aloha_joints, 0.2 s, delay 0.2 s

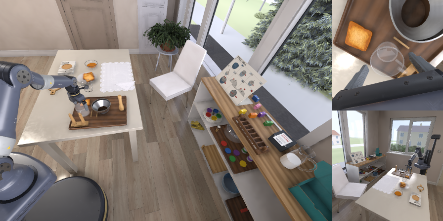R joints -16 59 68 0 53 21, 590 153 92, 1 0 -100, -9 -100 0, 106. Torso joints 518. Base. Camera 112 -629 942, 64 18 -74, 38 -92 11
[-0.279, 1.021, 1.179, 0.004, 0.933, 0.366, 0.96, 0.518, 0.000, 0.000, 0.000]

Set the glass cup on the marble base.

[-0.279, 1.087, 1.173, 0.003, 0.872, 0.366, 0.96, 0.518, 0.000, 0.000, 0.000]
